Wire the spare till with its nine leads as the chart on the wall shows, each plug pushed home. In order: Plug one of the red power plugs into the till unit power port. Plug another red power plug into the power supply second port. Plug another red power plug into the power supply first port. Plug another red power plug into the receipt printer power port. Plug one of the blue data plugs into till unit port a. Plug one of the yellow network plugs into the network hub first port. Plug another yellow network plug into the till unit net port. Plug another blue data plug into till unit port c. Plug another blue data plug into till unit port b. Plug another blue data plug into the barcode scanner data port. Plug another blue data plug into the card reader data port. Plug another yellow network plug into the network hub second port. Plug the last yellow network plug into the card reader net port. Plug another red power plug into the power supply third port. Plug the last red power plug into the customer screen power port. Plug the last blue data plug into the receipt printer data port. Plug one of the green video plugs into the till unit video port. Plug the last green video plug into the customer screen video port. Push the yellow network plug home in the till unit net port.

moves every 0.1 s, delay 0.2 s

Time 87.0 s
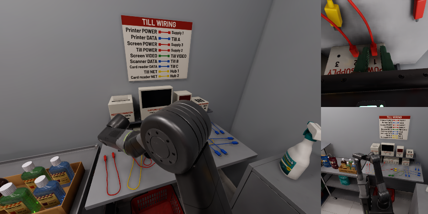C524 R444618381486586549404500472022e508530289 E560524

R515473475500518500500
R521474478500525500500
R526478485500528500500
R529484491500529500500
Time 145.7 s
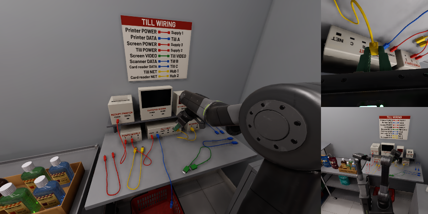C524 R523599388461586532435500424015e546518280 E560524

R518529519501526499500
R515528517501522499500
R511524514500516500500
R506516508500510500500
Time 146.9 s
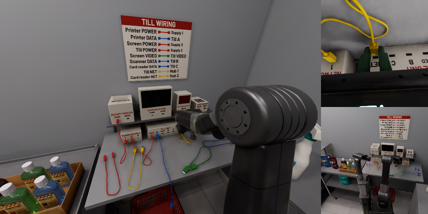C524 R534618404486585551404501472015e542523293 E560524

R498499508
R498499508
R497498509
R498498508501500500500
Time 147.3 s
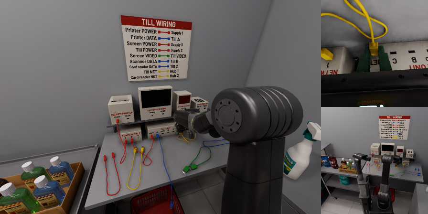C524 R533619407486584552404501472015e541524296 E560524

R499498505
R500498503
R500498500
hold
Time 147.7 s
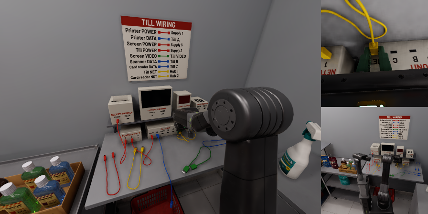C524 R532619408486585551404501472015e541524298 E560524

hold
hold
R500498502
R499498505
R498498507
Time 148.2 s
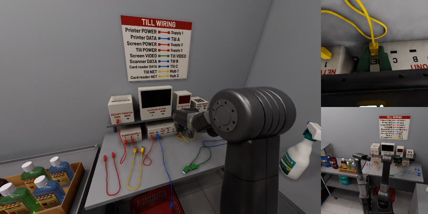C524 R532619408486585551404502472015e541524297 E560524

R498498509
R497498511
R497498512
R500500500500500500500
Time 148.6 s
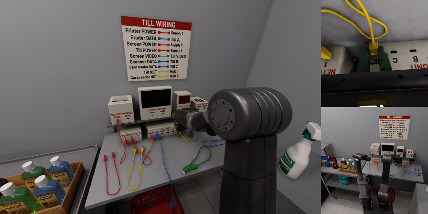C524 R532619409486586550404501472015e541525299 E560524

hold
hold
hold
hold
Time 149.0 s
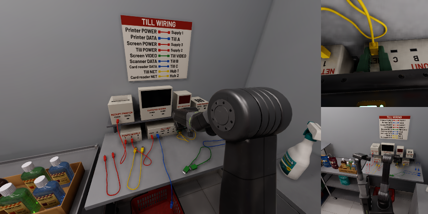C524 R532619409487586550404502472015e541524297 E560524

hold
R501500498500500500512
hold
hold
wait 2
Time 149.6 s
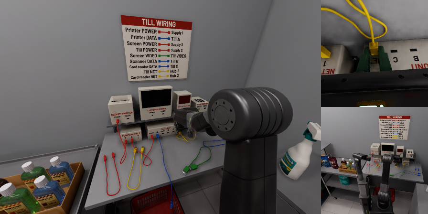C524 R532619409487585551404502472015e541524297 E560524

hold
R501496495
R504488485500502500500
R511478476500507500500
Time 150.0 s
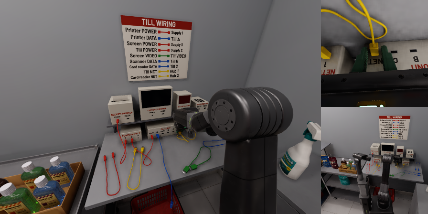C524 R532619408487586550404502472027e541524297 E560524

R522470474500516500500
R533471478499524500500
R541481487499528500500
R545492494499530500500
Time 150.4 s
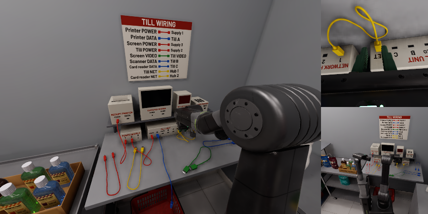C524 R539609399495586552401501489027e544519284 E560524

R544498497500530500500
R543500497500530500500
R541502497500530500500
R540502497500530500500
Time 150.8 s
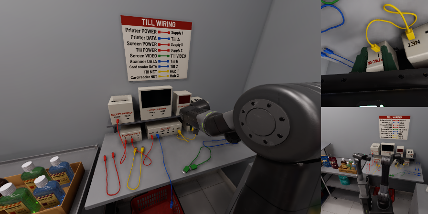C524 R556605397515586549404501527027e545519283 E560524

R540503497500529500500
R540503497500529500500
R540504497500530500500
R541504498500530500500
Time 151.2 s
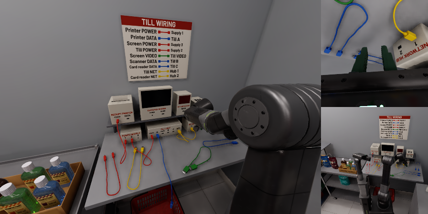C524 R576606396536586535429500571027e547522292 E560524

R544504499500529500500
R546505499500528500500
R547506499500527500500
R544507500500524500500
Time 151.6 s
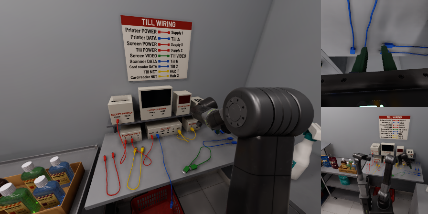C524 R592608395546587518463500593027e550525300 E560524

R535509501500518499500
R523509500500511499500
R510504499
hold
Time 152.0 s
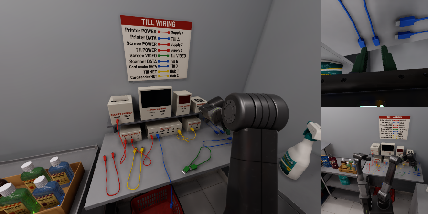C524 R612613396550587500500501600027e558533313 E560524

hold
hold
R504507500500494500500
R508516500500488500500
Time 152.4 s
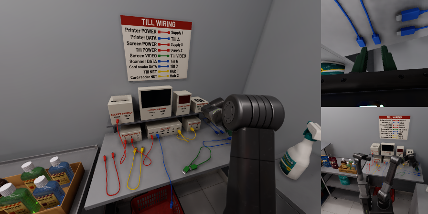C524 R613613396550587499502500600027e558533314 E560524

R510520500501486500500
R509519501501487500500
R509516501500492500500
R507513501
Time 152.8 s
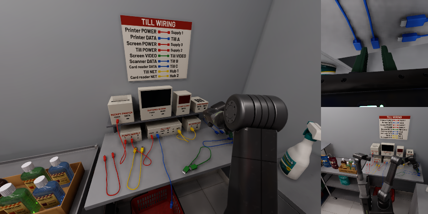C524 R617620397549587508485500599027e560533313 E560524

R503506500
R501501499
hold
hold
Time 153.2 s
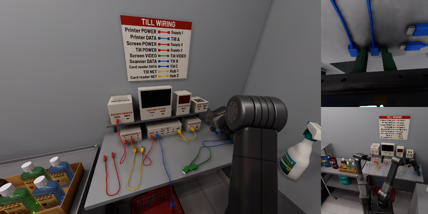C524 R619625397549587509480500598027e561534315 E560524

R499499499500500500473
hold
hold
hold
hold
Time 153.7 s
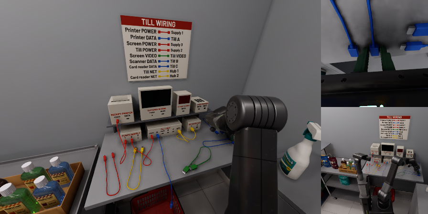C524 R619625397549587509480500598016e561534315 E560524

hold
R500497499
R500484499501498500500
R499468499501495500500
R495454497500491500500
R490446497500487500500
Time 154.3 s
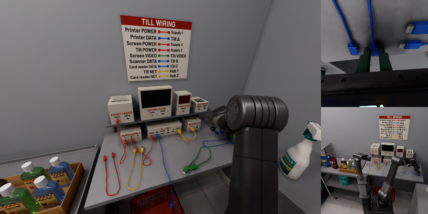C524 R619620397549587511478500598016e561532311 E560524

R483443498500484500500
R476446498500482500500
R466452498500481500500
R458459497500479500500
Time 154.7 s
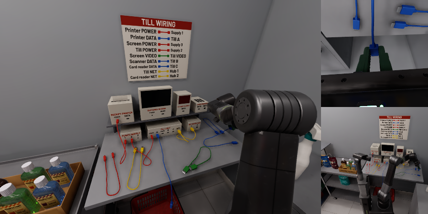C524 R615600397546587520461500592016e558526302 E560524

R451468498500478500500
R446477498500477500500
R443487498500476500500
R441495498500476501500
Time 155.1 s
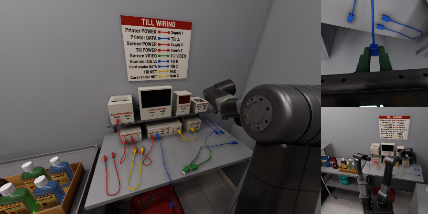C524 R597582396538586533434500575016e552521289 E560524

R441503498500476501500
R442510498500475501500
R443516497500475501500
R444521497500476501500
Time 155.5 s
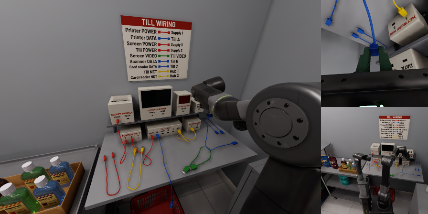C524 R568580396522586546409501542016e547518277 E560524

R447527497500478501500
R450532497500479501500
R455538498500479501500
R460543500500481501500
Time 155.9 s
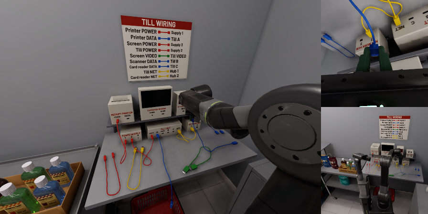C524 R546588395506586550401500512016e546517276 E560524

R468547505500483501500
R476547509500486500500
R486538512500490500500
R493526511501493501500
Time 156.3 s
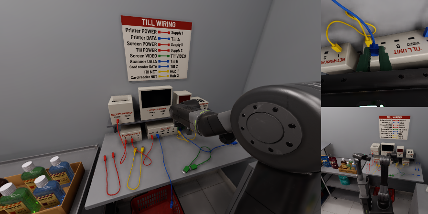C524 R527609396490586549402500480016e541520285 E560524

R498513506
hold
hold
hold
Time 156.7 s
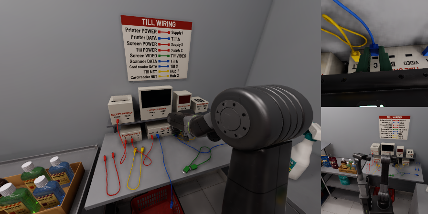C524 R524619400485586549404500472016e539522291 E560524

R500500504
R500500508
R499500509
R499499507
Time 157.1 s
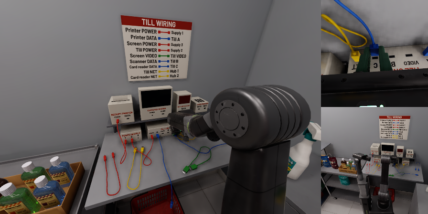C524 R524619401485586549404500472016e539522292 E560524

R498499506
R498500508500500500500
R498500510
R498500510
